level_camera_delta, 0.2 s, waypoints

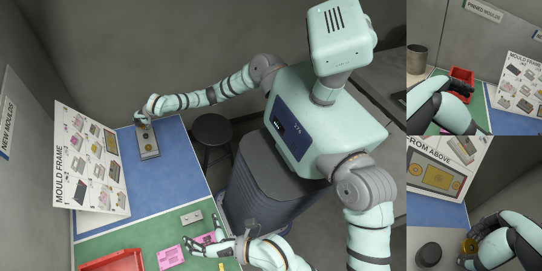R -241 815 640, 0 100 1, -89 0 45, 27, tips 14 20 105, 20 60 105, 5 59 106. L 21 654 158, -49 44 75, 79 -15 60, 81, tips 13 10 103, 18 -89 104, 3 -89 105. Base. Camera 1682, 4 81 59, 100 -4 0

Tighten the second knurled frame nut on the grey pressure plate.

R501499500499445500507t500496500i500502500m500504500 L500500500500500500500 B500500500
